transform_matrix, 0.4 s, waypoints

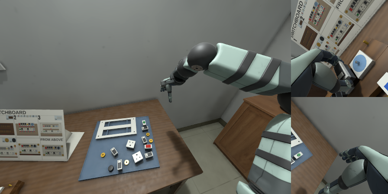R 511 -231 1127, 0 0 -100, 100 0 0, 81, tips 13 -10 103, 18 89 104, 3 90 105, -11 90 102. L 392 620 862, 14 14 -98, -99 9 -13, 38, tips 13 -15 104, 20 -65 105, 5 -64 105, -8 -36 47. Base. Camera 137 -21 1413, 78 -21 -59, -26 -97 0
right matrix: 0.000 1.000 -0.001 0.511 1.000 0.000 -0.001 -0.231 -0.001 -0.001 -1.000 1.127; gripper: 0.081; thumb: 0.013 -0.010 0.103; index: 0.018 0.089 0.104; middle: 0.003 0.090 0.105; ring: -0.011 0.090 0.102
left matrix: -0.065 -0.988 0.137 0.392 -0.986 0.085 0.143 0.620 -0.153 -0.125 -0.980 0.862; gripper: 0.038; thumb: 0.013 -0.015 0.104; index: 0.020 -0.065 0.105; middle: 0.005 -0.064 0.105; ring: -0.008 -0.036 0.047
base: 0.000 0.000 0.000

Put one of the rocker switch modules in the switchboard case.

left matrix: -0.065 -0.988 0.138 0.393 -0.986 0.085 0.143 0.621 -0.153 -0.127 -0.980 0.850; gripper: 0.023; thumb: 0.013 -0.028 0.102; index: 0.019 -0.058 0.104; middle: 0.005 -0.057 0.103
